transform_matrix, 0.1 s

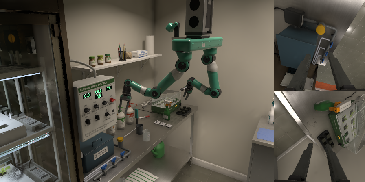R 250 -255 1195, 45 -31 -84, 76 -36 54, 33. L 363 494 1230, -7 39 -92, -86 -49 -14, 43. Base. Camera -840 1504 1869, 68 -67 -28, -71 -71 -3
right matrix: 0.472 0.760 0.446 0.250 0.878 -0.361 -0.315 -0.255 -0.078 0.541 -0.838 1.195; gripper: 0.033
left matrix: 0.507 -0.859 -0.073 0.363 -0.779 -0.493 0.386 0.494 -0.368 -0.139 -0.919 1.230; gripper: 0.043
base: 0.000 0.000 0.000

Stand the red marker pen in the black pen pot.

right matrix: 0.473 0.760 0.446 0.250 0.878 -0.361 -0.316 -0.256 -0.079 0.540 -0.838 1.196
left matrix: 0.507 -0.859 -0.072 0.363 -0.780 -0.493 0.386 0.493 -0.367 -0.139 -0.920 1.230
base: 0.004 0.003 -0.092
